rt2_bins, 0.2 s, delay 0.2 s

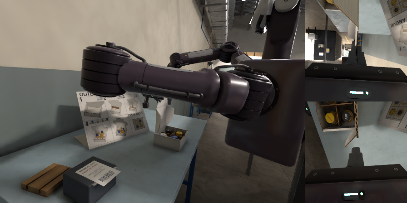R 580 -163 211, -1 0 -100, 93 37 -1, 0. L 526 3 252, 31 -81 -50, 94 34 2, 2. Base. Camera -32 621 391, 69 -70 -18, -70 -71 8

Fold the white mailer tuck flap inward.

0 128 128 128 128 128 128 255 118 124 123 149 69 124 255 128 128 128
